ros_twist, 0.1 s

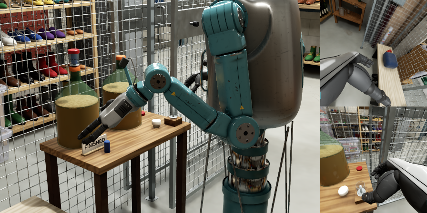R 334 -401 159, 51 37 -78, 59 -81 0, 56, tips 15 11 124, 21 83 126, 4 82 125. L 385 409 292, 78 -33 -53, -11 -91 41, 96, tips 15 12 123, 21 -106 124, 4 -106 125. Base. Camera -132 1377 705, 30 -90 -32, -95 -32 0

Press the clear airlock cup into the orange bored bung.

right_twist: {linear: {x: -0.026, y: -0.015, z: -0.040}, angular: {x: 0.00, y: 0.00, z: 0.00}}
right_gripper: {position: 0.057}
right_thumb: {thumb_x: 0.000, thumb_y: 0.000, thumb_z: 0.000}
right_index: {index_x: 0.000, index_y: 0.000, index_z: 0.000}
right_middle: {middle_x: 0.000, middle_y: 0.000, middle_z: 0.000}
left_twist: {linear: {x: 0.000, y: 0.000, z: 0.000}, angular: {x: 0.00, y: 0.00, z: 0.00}}
left_gripper: {position: 0.096}
left_thumb: {thumb_x: 0.000, thumb_y: 0.000, thumb_z: 0.000}
left_index: {index_x: 0.000, index_y: 0.000, index_z: 0.000}
left_middle: {middle_x: 0.000, middle_y: 0.000, middle_z: 0.000}
cmd_vel: {linear: {x: 0.000, y: 0.000}, angular: {z: 0.00}}
